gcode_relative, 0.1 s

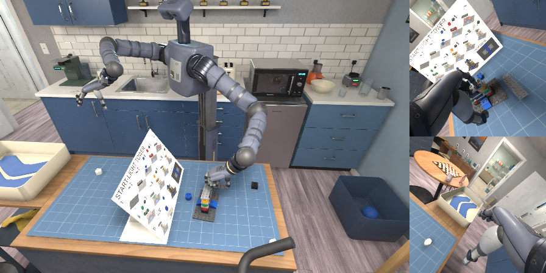R 589 -3 372, 19 -11 -98, 85 -49 21, 96, tips 15 -12 123, 21 106 124, 4 106 125, -13 107 122, -28 104 102. L 274 582 123, 1 -1 -100, -66 75 -1, 45, tips 15 -5 121, 15 -87 122, 6 -44 74, -10 -40 66, -21 -39 60. Base. Camera 678 1050 819, -48 -66 -57, -81 59 -1

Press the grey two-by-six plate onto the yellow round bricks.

T2 G91 G1 X-0.1 Y0.6 Z-5.4 A0.0 B0.0 C0.0 S45.7
